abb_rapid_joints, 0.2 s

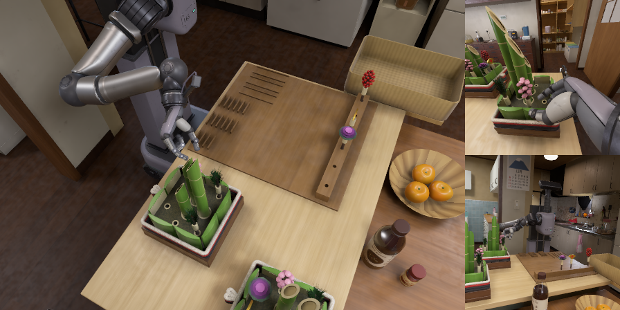R joints 139 114 49 135 21 96 -40, 396 -456 158, 75 -22 -62, -30 -96 -2, 13, tips 13 21 104, 13 57 105, 5 37 62, -9 33 55. Torso joints 692. Base. Camera 733 -823 851, -29 48 -83, 89 46 -4
MoveAbsJ [139.3,114.0,48.9,135.4,21.0,96.5,-40.3], vmax, fine, tool0;
g_MoveTo 12.8;
Set_thumb [12.7,21.3,104.2];
Set_index [12.9,56.8,105.3];
Set_middle [5.1,36.7,62.3];
Set_ring [-8.9,33.5,55.2];
Set_torso [692.3];
Set_base [0.0,0.0,0.0];

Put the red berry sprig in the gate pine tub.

MoveAbsJ [141.9,98.3,40.0,135.4,26.5,96.7,-28.1], vmax, fine, tool0;
g_MoveTo 13.0;
Set_thumb [12.8,21.2,104.2];
Set_index [12.8,56.9,105.2];
Set_middle [5.0,36.7,62.5];
Set_ring [-8.5,33.9,54.7];
Set_base [0.0,-0.1,0.0];
